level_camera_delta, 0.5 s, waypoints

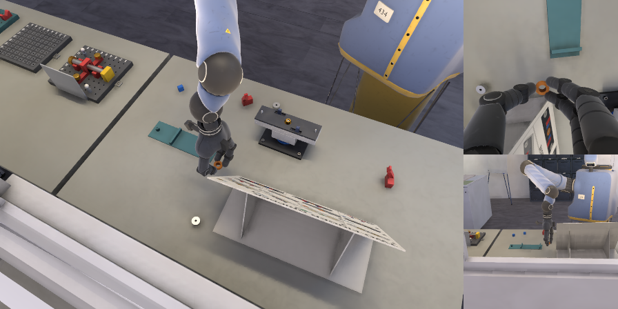R -94 820 471, -1 100 -1, 60 1 80, 16, tips 0 -20 176, 15 19 178, -15 18 178. Base. Camera 1746, -5 85 52, 100 6 0

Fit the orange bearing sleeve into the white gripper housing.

R638427581500523500485t500507498i500494498m500495498 B500500500
